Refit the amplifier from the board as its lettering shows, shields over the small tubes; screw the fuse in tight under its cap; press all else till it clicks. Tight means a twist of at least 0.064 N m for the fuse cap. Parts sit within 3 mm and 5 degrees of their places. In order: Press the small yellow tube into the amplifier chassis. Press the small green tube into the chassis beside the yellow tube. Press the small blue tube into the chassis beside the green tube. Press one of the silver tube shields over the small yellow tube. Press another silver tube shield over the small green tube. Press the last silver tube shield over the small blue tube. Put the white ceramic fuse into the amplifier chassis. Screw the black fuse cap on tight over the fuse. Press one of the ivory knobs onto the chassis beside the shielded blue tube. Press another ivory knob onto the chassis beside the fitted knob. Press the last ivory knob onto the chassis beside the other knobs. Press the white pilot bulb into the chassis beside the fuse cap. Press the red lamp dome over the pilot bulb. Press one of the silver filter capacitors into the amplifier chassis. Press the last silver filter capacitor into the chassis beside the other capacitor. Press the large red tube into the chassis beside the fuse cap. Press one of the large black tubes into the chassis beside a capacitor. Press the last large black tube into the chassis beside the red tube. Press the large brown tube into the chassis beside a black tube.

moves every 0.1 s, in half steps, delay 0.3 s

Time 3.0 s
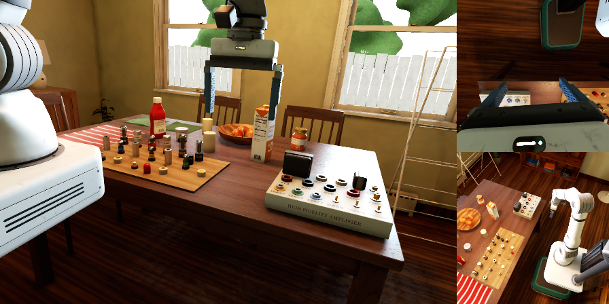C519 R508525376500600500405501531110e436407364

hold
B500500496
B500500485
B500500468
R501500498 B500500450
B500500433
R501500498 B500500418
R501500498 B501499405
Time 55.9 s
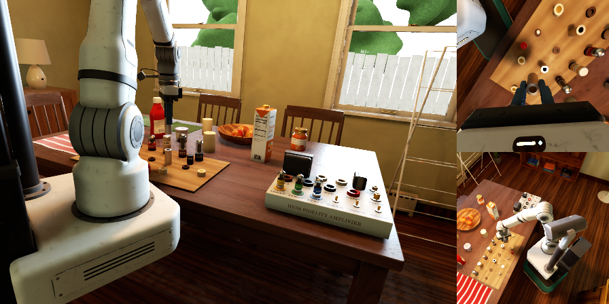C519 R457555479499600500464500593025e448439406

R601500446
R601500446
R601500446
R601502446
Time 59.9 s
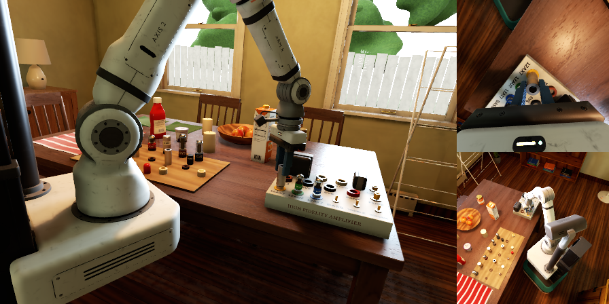C519 R544576431500600500463500593025e488449403

R500518500
R500522500
R498520499
hold
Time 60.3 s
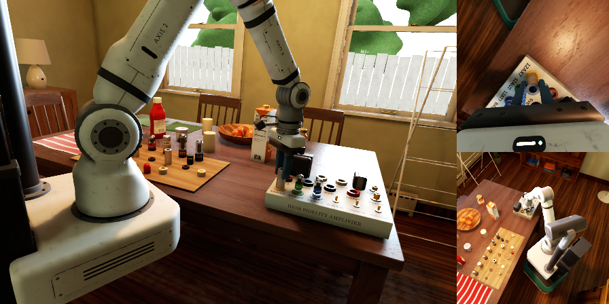C519 R544578431501600500463500593026e489450404

hold
R500506500
R500498500
R500496500
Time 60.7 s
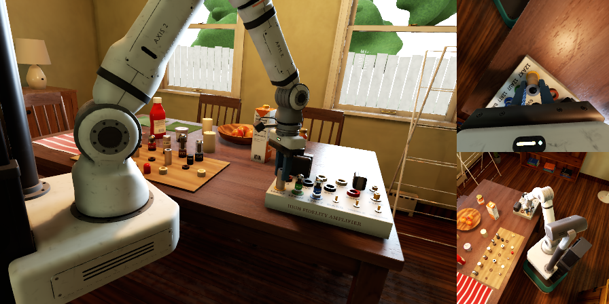C519 R544579431501600500463500593025e489450404

hold
hold
hold
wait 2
R500500500500500500512
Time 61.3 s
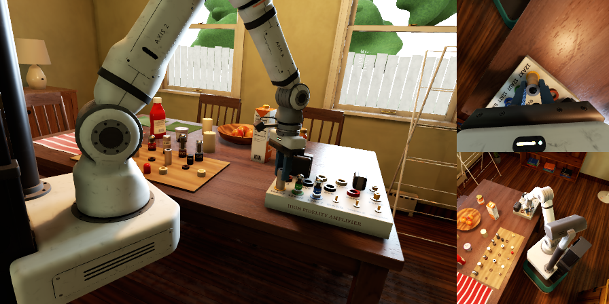C519 R544579431500600500463500593025e489450404

hold
hold
hold
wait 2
R500484500
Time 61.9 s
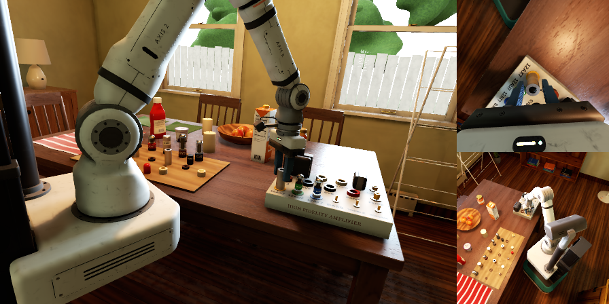C519 R544579431500600500463500593037e489450404

R500468500
R500454500
R495450503499500502505
R469460517
R440476534500500500500
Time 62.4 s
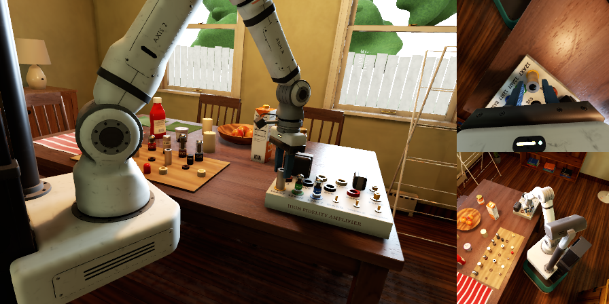C519 R544574431500600500463500593037e486448402

R420488547
R412492552
R408496552
R405496554
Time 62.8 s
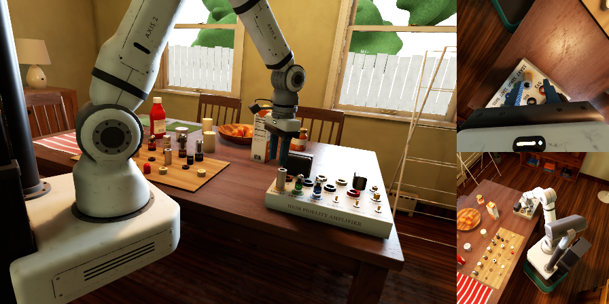C519 R536567436500600500463500593042e477444402

R405498554
R407498554
R407498554
R407498554
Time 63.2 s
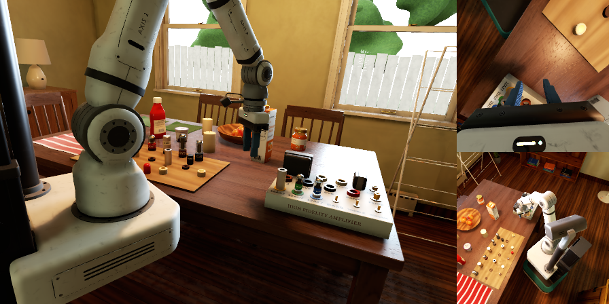C519 R516566447501600500463501593042e466441403

R407500554
R405500556
R405500556
R407500554
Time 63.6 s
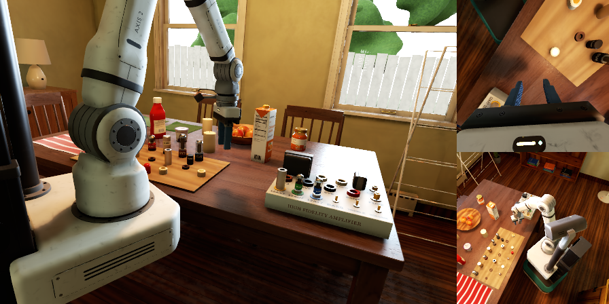C519 R496566459501600500463501593042e459440406

R407502554
R407502556
R407500556
R405502554499500502500
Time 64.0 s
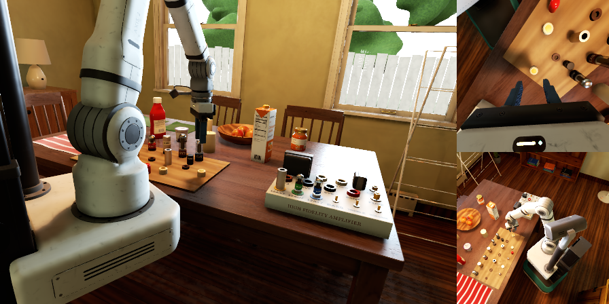C519 R477566471501600500463500593042e453441410

R405502556
R407504556
R407506556
R407508554
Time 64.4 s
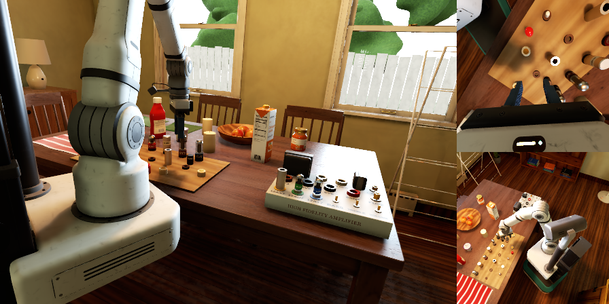C519 R457566482501600499463501593042e447443418

R407512556
R407514556
R409520555
R415526550
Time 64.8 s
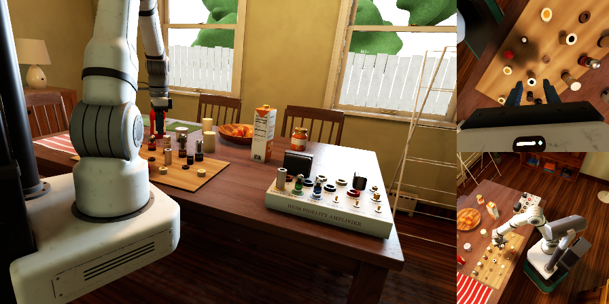C519 R437567494500600500463501593042e439447427

R429538542
R449546530
R475542516
R492532506
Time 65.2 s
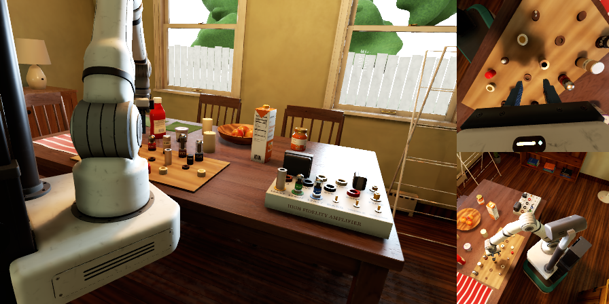C519 R418572505500600500463501593042e431454437

R500516500
hold
hold
hold
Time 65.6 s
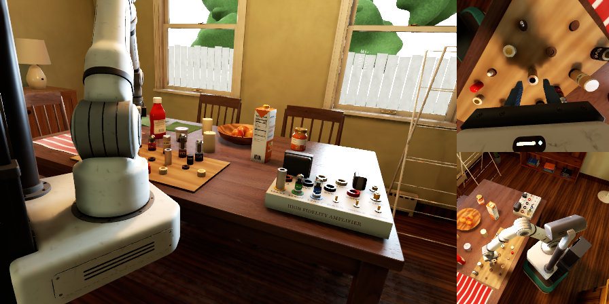C519 R413580508500600500463500593042e429458442

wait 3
R500510500
R500520500
R500530500
R499534502
